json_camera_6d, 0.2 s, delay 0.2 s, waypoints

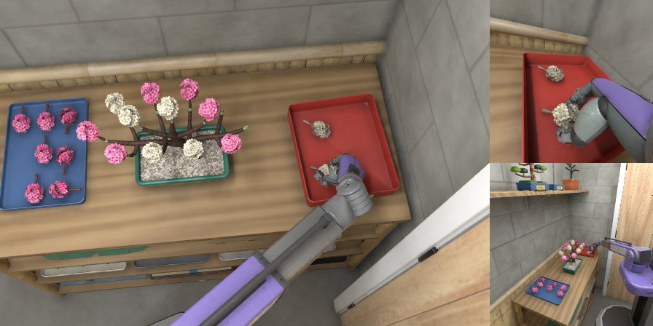R 235 23 1381, -32 18 93, 53 -78 33, 43, tips 16 13 122, 24 71 123, 7 71 124, -8 29 65, -17 31 57. Base. Camera 2053, 0 -39 -92
{"arm": {"position": [0.235, 0.023, 1.381], "rotation": [-0.789, -0.595, -0.153, 0.526, -0.783, 0.332], "gripper": 0.043, "thumb": [0.016, 0.013, 0.122], "index": [0.024, 0.071, 0.123], "middle": [0.007, 0.071, 0.124], "ring": [-0.008, 0.029, 0.065], "little": [-0.017, 0.031, 0.057]}, "base": [0.000, 0.000, 0.000]}

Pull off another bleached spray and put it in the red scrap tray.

{"arm": {"position": [0.235, 0.021, 1.376], "rotation": [-0.792, -0.592, -0.150, 0.524, -0.784, 0.333], "gripper": 0.061, "thumb": [0.015, 0.005, 0.122], "index": [0.024, 0.083, 0.122], "middle": [0.007, 0.084, 0.123], "ring": [-0.008, 0.029, 0.071], "little": [-0.017, 0.030, 0.064]}, "base": [0.000, 0.000, 0.000]}
